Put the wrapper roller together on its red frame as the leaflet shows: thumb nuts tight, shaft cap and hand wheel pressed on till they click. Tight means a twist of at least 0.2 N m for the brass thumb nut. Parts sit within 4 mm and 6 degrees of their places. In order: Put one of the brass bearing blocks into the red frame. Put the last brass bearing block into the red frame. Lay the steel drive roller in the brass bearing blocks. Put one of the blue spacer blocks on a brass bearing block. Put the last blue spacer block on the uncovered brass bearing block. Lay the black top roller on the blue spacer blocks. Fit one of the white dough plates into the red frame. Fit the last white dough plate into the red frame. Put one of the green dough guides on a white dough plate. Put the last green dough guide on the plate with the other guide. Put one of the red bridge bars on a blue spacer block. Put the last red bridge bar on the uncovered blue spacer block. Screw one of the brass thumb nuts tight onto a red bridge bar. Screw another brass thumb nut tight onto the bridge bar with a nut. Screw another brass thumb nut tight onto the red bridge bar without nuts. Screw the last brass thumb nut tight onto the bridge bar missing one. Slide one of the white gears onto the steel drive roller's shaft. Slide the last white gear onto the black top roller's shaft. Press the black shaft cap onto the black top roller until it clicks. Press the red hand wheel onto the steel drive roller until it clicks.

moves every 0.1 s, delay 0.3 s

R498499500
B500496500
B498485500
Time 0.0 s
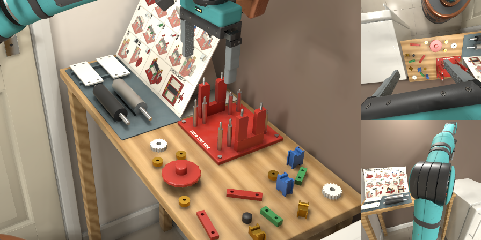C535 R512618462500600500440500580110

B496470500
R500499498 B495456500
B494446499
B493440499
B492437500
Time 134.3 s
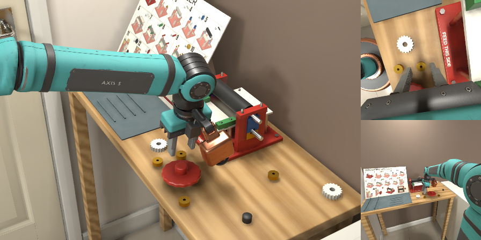C535 R500704509490598518586500551044

hold
R499499499500500500469
hold
hold
R499499500
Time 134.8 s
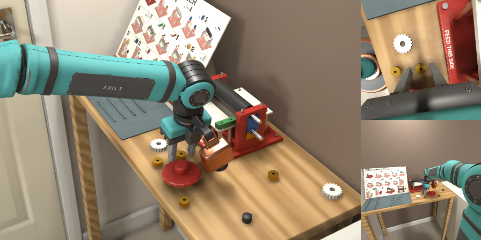C535 R500706509490598518586500551043

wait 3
R500486501
R500473504500501500500
R503458513500502500500
R506451524500503500500
R510448535500504500500
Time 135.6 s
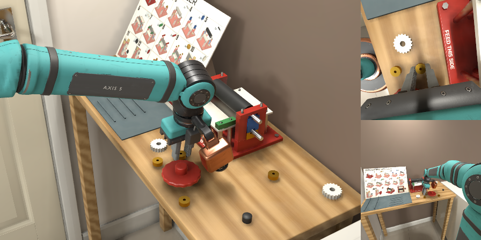C535 R500705509489598518586500551023

R513449542500505500500
R516451545500506500500
R519455547501506500500
R524460549501505500500
R528465551501505500500
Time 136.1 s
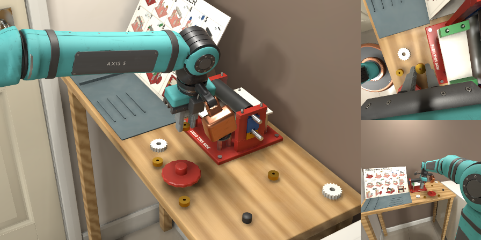C535 R503686520491598518589500546023

R532472552501505500500
R536477553501505500500
R538482553501505500500
R537486550500504500500
R529497539500503500500
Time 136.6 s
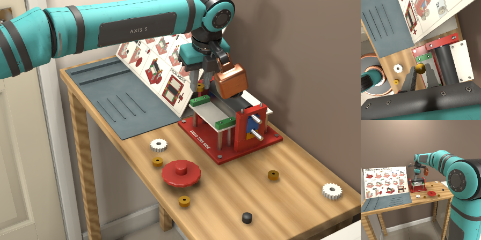C535 R514672540492598519592500540023

R519508527501502500500
R509511514
hold
R501502501
hold
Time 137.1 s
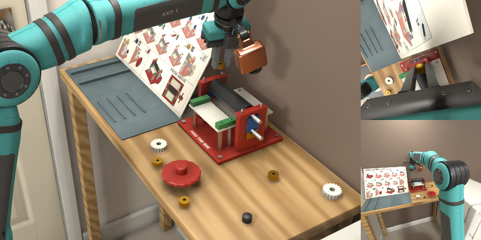C535 R526670556492598519594500535023

hold
hold
R499500499
R499502499
R499504498
R500505499
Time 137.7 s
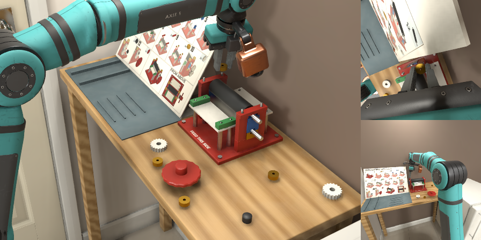C535 R526671557493598520594500535023

R500505499
R499505499
R499499499
hold
hold
